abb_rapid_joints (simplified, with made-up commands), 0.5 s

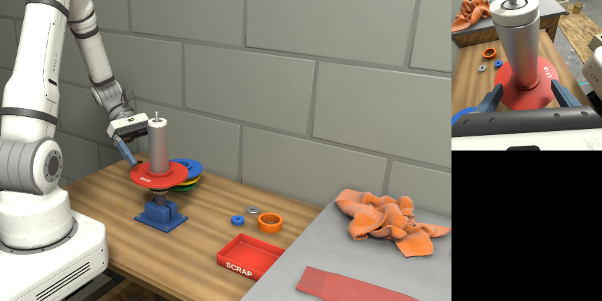R joints -23 23 130 -44 70 -24, 392 -16 176, -14 -78 -62, -98 18 0, 90. Torso joints 402. Camera -396 -773 643, 77 50 -38, 55 -83 2
MoveAbsJ [-23.4,23.2,129.6,-44.4,69.6,-23.8], v10, fine, tool0;
g_MoveTo 90.5;
Set_torso [402.2];

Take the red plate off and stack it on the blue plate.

MoveAbsJ [-18.4,23.5,133.2,-49.4,65.4,-22.4], v100, fine, tool0;
g_MoveTo 50.5;
